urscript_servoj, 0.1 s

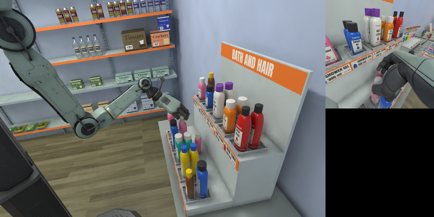R joints 10 7 102 -38 -81 97, 602 -215 229, 50 -9 -86, -18 -98 0, 50, tips 20 22 148, 30 91 150, 8 91 150, -13 48 79. Torso joints 840. Base. Camera -33 -722 748, 60 62 -50, 66 -74 -12
servoj([0.1683, 0.1152, 1.7791, -0.6607, -1.4135, 1.7006])
rq_move(144)
set_thumb([0.020, 0.022, 0.148])
set_index([0.030, 0.091, 0.150])
set_middle([0.008, 0.091, 0.150])
set_ring([-0.013, 0.048, 0.079])
set_torso([0.840])
set_base([0.000, 0.000, 0.0000])

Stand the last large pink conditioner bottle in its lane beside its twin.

servoj([0.1682, 0.1072, 1.7439, -0.6653, -1.3807, 1.7272])
rq_move(175)
set_thumb([0.020, 0.029, 0.148])
set_index([0.030, 0.081, 0.150])
set_middle([0.008, 0.082, 0.150])
set_base([0.000, 0.000, -0.0006])
